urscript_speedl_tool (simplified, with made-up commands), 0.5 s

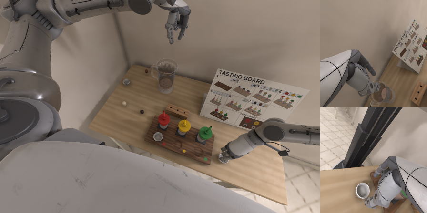R 333 648 118, 0 100 0, -92 0 -39, 43, tips 12 10 134, 16 92 136, 7 47 80, -11 44 71. L 60 273 473, 0 100 0, -78 0 -63, 12, tips 15 -31 134, 17 -71 135, 7 -47 80, -11 -44 71. Base. Head 21 58. Camera 726, 0 85 52, 100 0 0

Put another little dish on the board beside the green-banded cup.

right: speedl(in_tool([0.003, 0.004, 0.050, 0.00, 0.00, 0.00]), a=5)
right: rq_move(149)
right: set_thumb([0.000, 0.000, 0.000])
right: set_index([0.000, 0.000, 0.000])
right: set_middle([0.000, 0.000, 0.000])
right: set_ring([0.000, 0.000, 0.000])
left: speedl(in_tool([0.000, 0.000, 0.000, 0.00, 0.00, 0.00]), a=5)
left: rq_move(226)
left: set_thumb([0.000, 0.000, 0.000])
left: set_index([0.000, 0.000, 0.000])
left: set_middle([0.000, 0.000, 0.000])
left: set_ring([0.000, 0.000, 0.000])
set_base([0.000, 0.000, 0.000])
set_head([0.00, 0.00])
